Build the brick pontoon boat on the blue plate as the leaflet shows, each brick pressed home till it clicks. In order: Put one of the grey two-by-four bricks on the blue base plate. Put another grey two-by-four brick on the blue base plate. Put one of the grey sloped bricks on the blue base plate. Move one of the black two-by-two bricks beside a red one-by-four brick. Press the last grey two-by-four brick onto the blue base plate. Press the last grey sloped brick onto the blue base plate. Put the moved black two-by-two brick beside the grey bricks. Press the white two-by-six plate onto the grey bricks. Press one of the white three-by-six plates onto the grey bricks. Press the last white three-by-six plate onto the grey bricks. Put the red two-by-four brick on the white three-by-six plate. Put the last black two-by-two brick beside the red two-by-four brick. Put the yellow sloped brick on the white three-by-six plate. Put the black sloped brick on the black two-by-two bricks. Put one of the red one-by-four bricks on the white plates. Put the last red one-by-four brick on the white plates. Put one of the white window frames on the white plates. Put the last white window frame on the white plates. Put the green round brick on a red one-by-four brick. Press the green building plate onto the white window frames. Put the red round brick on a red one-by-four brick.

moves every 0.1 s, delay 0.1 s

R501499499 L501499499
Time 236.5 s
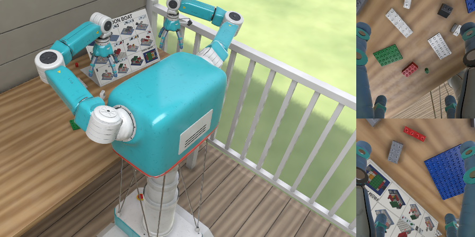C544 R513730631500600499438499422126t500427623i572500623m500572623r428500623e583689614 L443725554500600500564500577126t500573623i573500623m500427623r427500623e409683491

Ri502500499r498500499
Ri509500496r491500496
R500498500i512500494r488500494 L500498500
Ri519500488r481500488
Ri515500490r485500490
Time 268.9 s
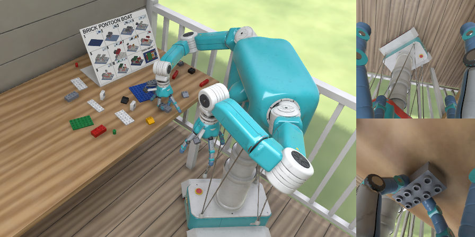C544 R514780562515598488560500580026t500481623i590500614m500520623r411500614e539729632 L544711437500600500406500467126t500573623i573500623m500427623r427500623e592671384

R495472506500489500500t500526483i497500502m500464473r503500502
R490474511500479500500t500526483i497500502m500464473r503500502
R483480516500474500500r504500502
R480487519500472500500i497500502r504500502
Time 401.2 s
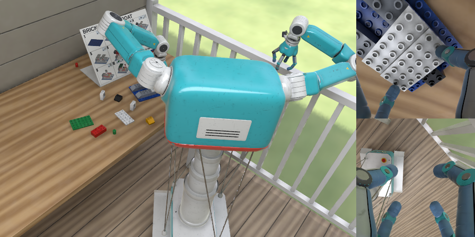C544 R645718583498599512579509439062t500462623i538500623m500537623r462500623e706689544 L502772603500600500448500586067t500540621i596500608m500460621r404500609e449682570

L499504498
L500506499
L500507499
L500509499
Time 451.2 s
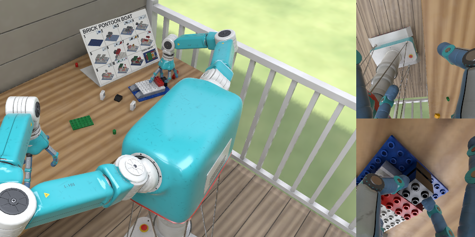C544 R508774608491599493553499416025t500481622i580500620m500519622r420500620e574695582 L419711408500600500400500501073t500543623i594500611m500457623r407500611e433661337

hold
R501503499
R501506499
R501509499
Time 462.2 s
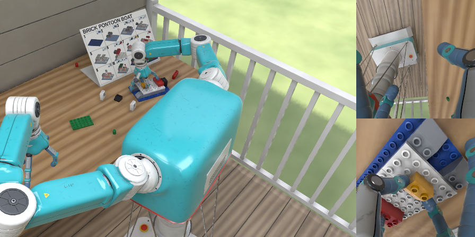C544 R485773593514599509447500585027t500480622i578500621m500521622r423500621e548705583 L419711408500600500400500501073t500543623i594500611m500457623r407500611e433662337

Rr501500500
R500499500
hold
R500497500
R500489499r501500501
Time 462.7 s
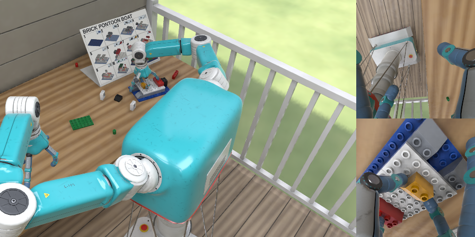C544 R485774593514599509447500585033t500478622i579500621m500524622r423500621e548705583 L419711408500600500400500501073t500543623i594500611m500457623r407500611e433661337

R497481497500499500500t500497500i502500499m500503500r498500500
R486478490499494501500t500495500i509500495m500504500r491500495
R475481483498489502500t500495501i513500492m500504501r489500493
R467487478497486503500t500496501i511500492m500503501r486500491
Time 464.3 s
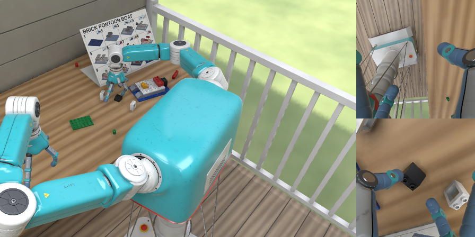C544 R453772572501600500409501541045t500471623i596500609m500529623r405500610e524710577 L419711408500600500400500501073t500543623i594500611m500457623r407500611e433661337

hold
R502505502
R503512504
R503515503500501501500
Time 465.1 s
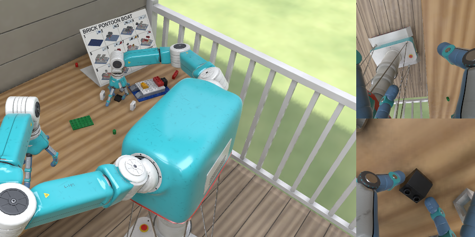C544 R454780573500600500409500542038t500474623i596500608m500526623r406500610e525714576 L419711408500600500400500501073t500543623i594500611m500457623r407500611e433661337

Rt500504500m500495500
R501499499t500504500m500495500
Rt500505500m500495500
Rt500501500m500498499
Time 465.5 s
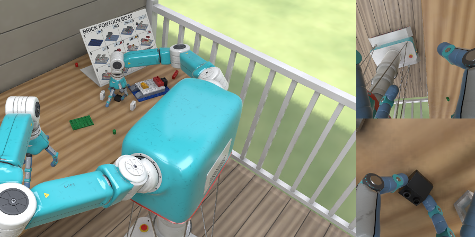C544 R454781573500600500409500542030t500479623i596500608m500522624r406500611e525715576 L419711408500600500400500501073t500543623i594500611m500457623r407500611e433661337

Rt500503498i498500502m500493497r499500499
Rt500507496i495500504m500488494r501500501
Rt500509496m500486494r504500503
R500497500t500511495i495500504m500483492r505500504
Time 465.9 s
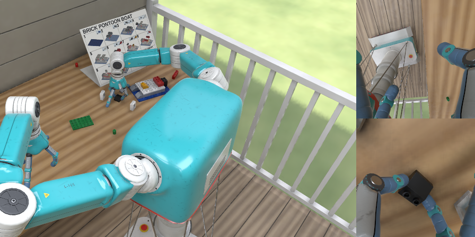C544 R454781573500600500409500542027t500479623i594500611m500520623r407500612e525715576 L419711408500600500400500501073t500543623i594500611m500457623r407500611e433661337

R500488500t500519489i495500504m500472483
R500478500500501500500t500526483i495500504m500465474r505500504
R501474500500510500500t500526483i494500504m500465474
R503476500500520500500i494500504
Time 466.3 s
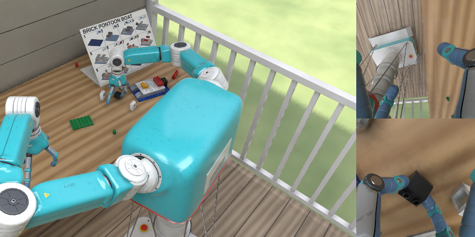C544 R453775573500600500410500544025t500481622i588500615m500519622r412500616e525712577 L419711408500600500400500501073t500543623i594500611m500457623r407500611e433661337

R505478502500526500500t500525484i494500504m500464473
R507480504500528500500i494500503r501500501
R509482506500529500500
R512484507500530500500
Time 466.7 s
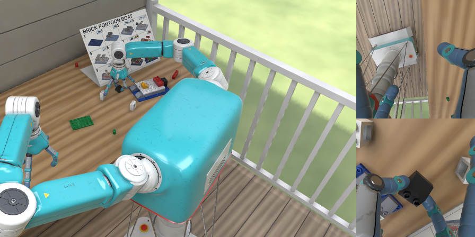C544 R456766575500600500438500579025t500481622i580500620m500519622r415500618e529708579 L419711408500600500400500501073t500543623i594500611m500457623r407500611e433661337

R515487508500530500500i496500502
R517490510500530500500
R517492510500530500500
R517494510500530500500
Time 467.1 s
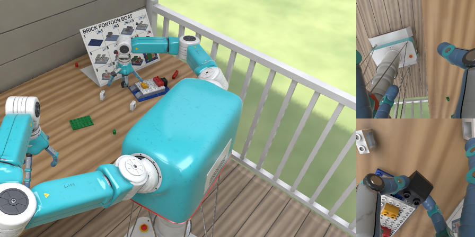C544 R462762578500600500474500596025t500481622i577500621m500519622r415500618e534706581 L419711408500600500400500501073t500543623i594500611m500457623r407500611e433661337

R518497511500530500500
R518498511500530500500
R518498511500530500500
R518498511500530500500
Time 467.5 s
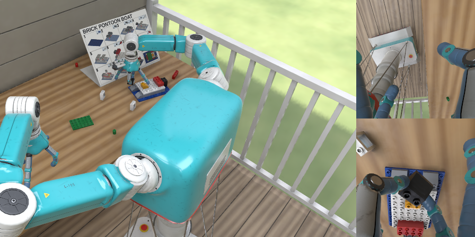C544 R470761583500600500519500598025t500481622i576500622m500519622r415500618e541704583 L419711408500600500400500501073t500543623i594500611m500457623r407500611e433661337

R519499511500530500500
R519499511500529500500
R518498510500529500500
R518499510500530500500
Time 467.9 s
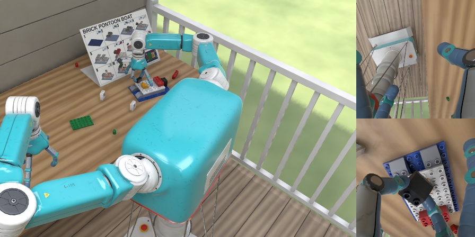C544 R477761588500600499559500580025t500481622i576500622m500519622r415500618e549703584 L419711408500600500400500501073t500543623i594500611m500457623r407500611e433661337

R518499511501530501500
R518499511501530501500
R518498511500530500500
R518498511499530500500
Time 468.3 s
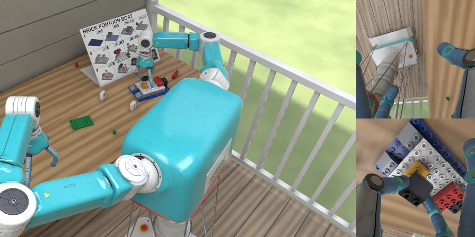C544 R486761593500600500591500541025t500481622i576500622m500519622r415500618e558700584 L419711408500600500400500501073t500543623i594500611m500457623r407500611e433661337

R518499511500529500500
R518499511500529500500
R518498511500530500500
R518498511500530500500
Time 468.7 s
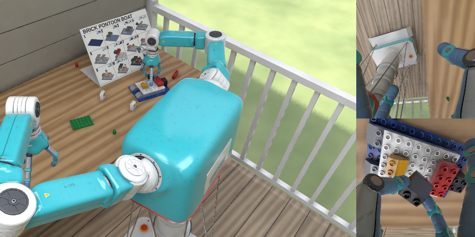C544 R493761598500600499600500503025t500481622i576500622m500519622r415500618e563699584 L419711408500600500400500501073t500543623i594500611m500457623r407500611e433661337

R518500511500530500500
R518500511501530500500
R518500511501530500500
R518500510500529501500
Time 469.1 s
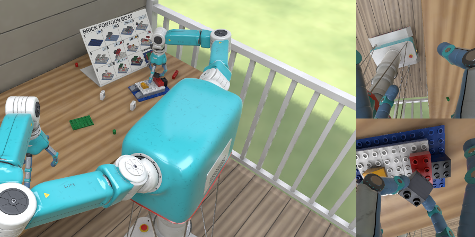C544 R500761603500600500591500458025t500481622i576500622m500519622r415500618e569696583 L419711408500600500400500501073t500543623i594500611m500457623r407500611e433661337

R518502510500530501500
R517505510500529500500
R512509508500525500500
R507512504500520500500
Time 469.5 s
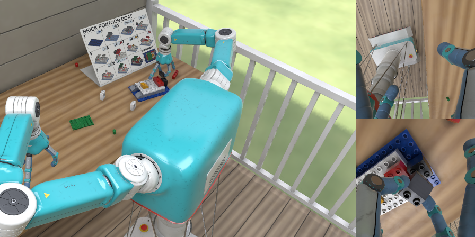C544 R508764607499600500561500421025t500481622i576500622m500519622r415500618e574694582 L419711408500600500400500501073t500543623i594500611m500457623r407500611e433661337

R503508501501511500500
R502502500501504500500
hold
hold
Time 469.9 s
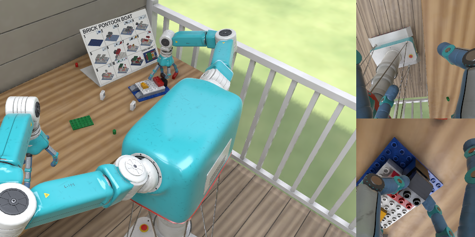C544 R509767608499600501553501415025t500481622i576500622m500519622r415500618e574694582 L419711408500600500400500501073t500543623i594500611m500457623r407500611e433661337

R500501500497499500500
R499504499496499499500
R499505499
R500504499499500500500
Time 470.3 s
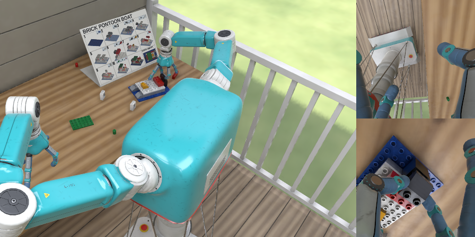C544 R508768608500600497554498416025t500481622i576500622m500519622r415500618e573696582 L419711408500600500400500501073t500543623i594500611m500457623r407500611e433661337

R500503500
R500503499
R500502499
hold
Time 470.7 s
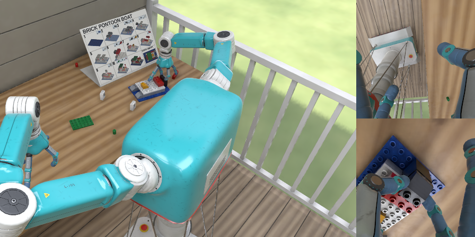C544 R508770608500600497553497415025t500481621i576500622m500519622r415500618e573697582 L419711408500600500400500501073t500543623i594500611m500457623r407500611e433661337

hold
R501503499
R501507499
R501509499t500524485i499500500
R501511500
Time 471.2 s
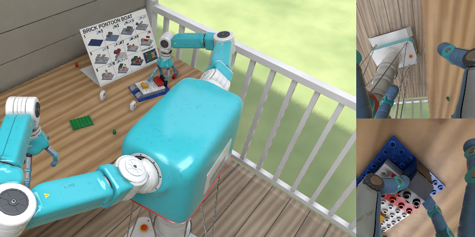C544 R508771608499600497553498415025t500481621i576500622m500519622r415500618e573697582 L419711408500600500400500501073t500543623i594500611m500457623r407500611e433661337

R501509499
hold
hold
R501503499t500513494m500479490
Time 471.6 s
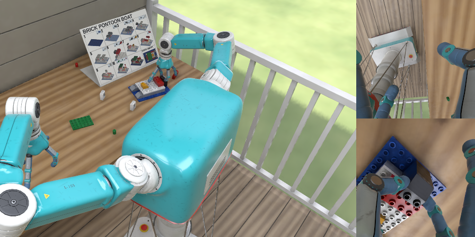C544 R508771608499600497553498415025t500481621i575500622m500519622r415500618e573698582 L419711408500600500400500501073t500543623i594500611m500457623r407500611e433661337

R501499499t500499500m500499500
R500499500t500499500m500501500
Rt500498500m500502500
Rt500498500m500502500
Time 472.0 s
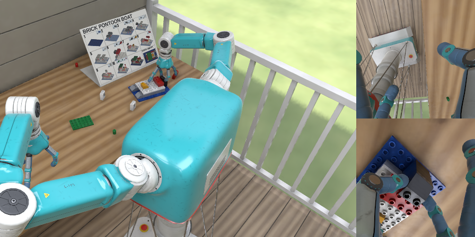C544 R508771608500600497553497415029t500479622i575500622m500521623r415500618e573697582 L419711408500600500400500501073t500543623i594500611m500457623r407500611e433662337

hold
hold
Rt500501500
R501496500t500496501i509500495m500505500r495500496
R502487501t500487501i512500494m500514500r494500496
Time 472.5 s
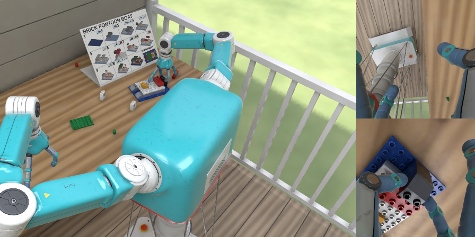C544 R508771608500600497553497416032t500477622i575500622m500523623r415500618e572697582 L419711408500600500400500501073t500543623i594500611m500457623r407500611e433661337

R504478503500501500500t500478501i515500491m500522500r494500495
R510477512500509500500i513500492r492500494
R516482521501518500500i509500493
R520489526501523500500i506500495m500505500r495500496
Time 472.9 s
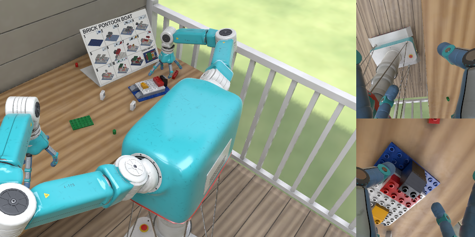C544 R511763611500600497545498411072t500457623i591500613m500542623r407500612e574694582 L419711408500600500400500501073t500543623i594500611m500457623r407500611e433661337

R522494528501525500500
R522499528501526500500i503500498
R522503528501526500500
R520510525501525499500
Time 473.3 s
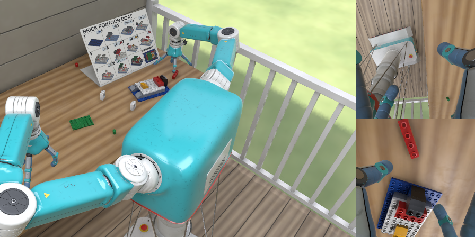C544 R520762624499600498509499400077t500455623i596500608m500545623r404500609e576692581 L419711408500600500400500501073t500543623i594500611m500457623r407500611e433661337

R517516521501524499500
R510521513501523499500
R504521505501520500500
R501513501501512500500
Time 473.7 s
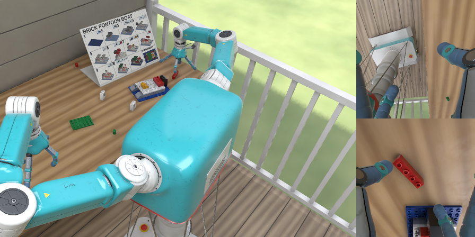C544 R526770631500600499474499404077t500455623i597500608m500545623r404500609e575696582 L419711408500600500400500501073t500543623i594500611m500457623r407500611e433661337

hold
hold
hold
R497504503
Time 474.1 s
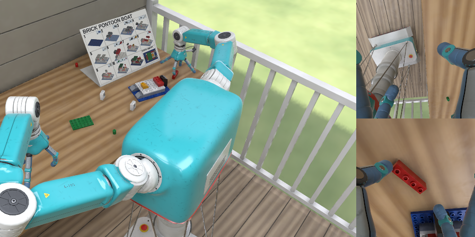C544 R526772631500600500467500406077t500455623i597500608m500545623r404500609e575698582 L419711408500600500400500501073t500543623i594500611m500457623r407500611e433661337

R494511505
R495516503e490510502
R498516502500499500500t500504500m500496500e492507501
R500512501t500505500m500495500
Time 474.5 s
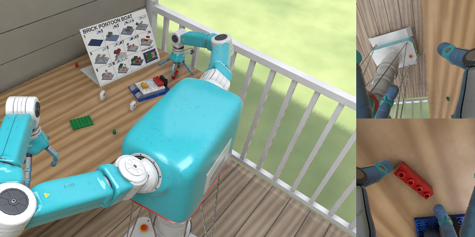C544 R524777633500600500467500405076t500455623i597500608m500545623r404500609e571701582 L419711408500600500400500501073t500543623i594500611m500457623r407500611e433662337

R500509500t500505500m500495500
R500505499t500505500m500495500
Rt500505500m500495500
Rt500505500m500495500
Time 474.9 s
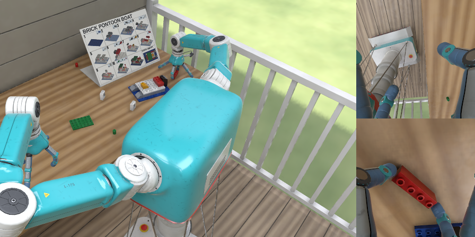C544 R524781633500600500468500405065t500461623i597500608m500539623r404500609e570703582 L419711408500600500400500501073t500543623i594500611m500457623r407500611e433661337

R501499500t500505500m500495500
Rt500502500m500496500
Rt500505499i498500502m500491498r502500501
Rt500508498i495500504m500485497r505500504
Rt500509497i494500505m500485496r505500504
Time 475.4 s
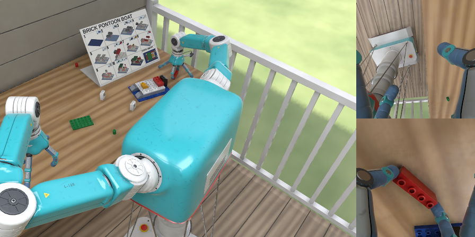C544 R524781633500600500468500405060t500464623i596500609m500537623r405500610e570703582 L419711408500600500400500501073t500543623i594500611m500457623r407500611e433661337

R500497500t500512497i495500504m500482495r505500504
R500488500t500521492i495500504m500470488r505500504
R500475499500501500500t500529487i495500504m500460480r505500504
R497463494500506500500i494500504r506500504
